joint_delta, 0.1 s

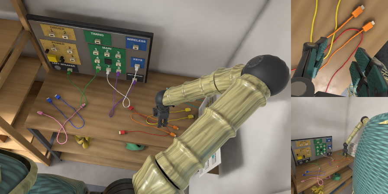R joints 135 54 -3 123 -100 -37 146, 503 -489 866, 0 -8 -100, -100 3 0, 55. Torso joints 761. Camera 33 -214 1954, 49 -17 -85, -21 -98 8

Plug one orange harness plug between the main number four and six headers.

R504490450501484535599500
